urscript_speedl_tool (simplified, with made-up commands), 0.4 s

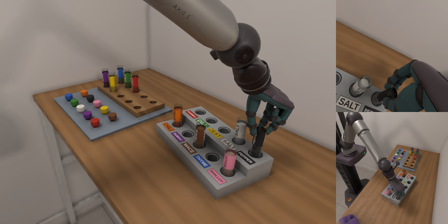R 224 307 485, 0 100 0, 93 0 37, 16, tips 15 30 124, 24 57 126, 5 64 125, -10 42 56, -22 42 51. Base. Camera 435, 1 48 88, 100 -2 0

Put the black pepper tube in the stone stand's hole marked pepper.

speedl(in_tool([0.001, -0.001, 0.020, 0.00, 0.00, 0.00]), a=5)
rq_move(252)
set_thumb([0.000, 0.000, 0.000])
set_index([0.000, 0.000, 0.000])
set_middle([0.000, 0.000, 0.000])
set_ring([0.000, 0.000, 0.000])
set_little([0.000, 0.000, 0.000])
set_base([0.000, 0.000, 0.000])
